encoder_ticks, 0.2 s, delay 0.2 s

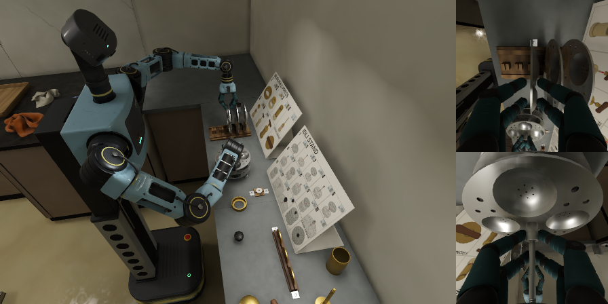R joints 46 16 -68 85 69 -51 -122, 461 128 123, 8 71 -70, -99 11 0, 13, tips 19 -14 130, 19 15 131, -19 6 128, -19 -6 128. L joints 74 69 -82 81 -87 83 11, 488 419 177, -3 -13 -99, 100 0 -3, 15, tips 18 15 131, 19 -16 131, -19 -15 131, -19 16 131. Torso joints 829. Base. Camera 349 -734 945, 8 72 -69, 99 -15 -5
2568,2226,1274,3016,2833,1473,665,13,19,-14,130,19,15,131,-19,6,128,-19,-6,128,2892,2835,1120,2974,1060,2988,2173,15,18,15,131,19,-16,131,-19,-15,131,-19,16,131,829,0,0,2048

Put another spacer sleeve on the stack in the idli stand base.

2568,2226,1274,3016,2833,1473,666,21,19,-19,130,19,20,131,-19,11,128,-19,-10,128,2892,2835,1120,2974,1060,2988,2173,0,18,8,131,19,-7,131,-19,-7,131,-19,7,131,829,0,0,2048
